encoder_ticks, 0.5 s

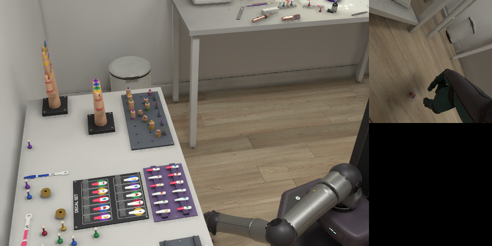R joints -13 97 -57 85 45 31 42, 418 -322 81, -36 -2 -93, 7 -100 0, 9, tips 15 30 125, 16 64 126, 6 44 75, -10 40 66, -21 39 59. Torso joints 104. Base. Camera 1136 806 1629, -37 -72 -58, -90 45 1
1902,3157,1401,3011,2562,2398,2523,9,15,30,125,16,64,126,6,44,75,-10,40,66,-21,39,59,104,0,0,2048

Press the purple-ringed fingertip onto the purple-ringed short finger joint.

1969,3308,1308,2700,2424,2742,2654,9,15,30,125,16,64,126,6,44,75,-10,40,66,-21,39,59,104,0,0,2048
